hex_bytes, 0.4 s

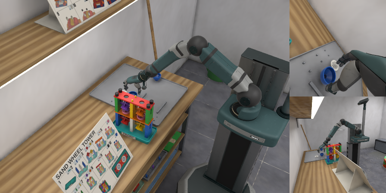R -36 1247 1477, 1 99 15, -92 -5 40, 72, tips 15 3 124, 21 90 125, 4 91 125. Base. Camera 1332, 2 66 75, 100 -3 0

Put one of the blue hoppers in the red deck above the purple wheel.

8038008258008008003F9800800800800800800800800800800800800
